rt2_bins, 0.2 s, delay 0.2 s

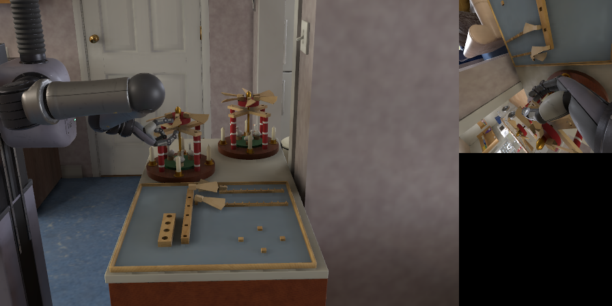R 382 98 188, 88 38 28, 33 -7 -94, 23, tips 12 22 105, 20 57 105, 5 58 105, -8 34 55. Base. Camera 512 -1209 598, 3 94 -35, 100 -3 -1

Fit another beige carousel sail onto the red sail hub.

0 133 121 133 119 152 92 180 128 128 128 128 128 128 128 128 128 128 128 128 128 128 128
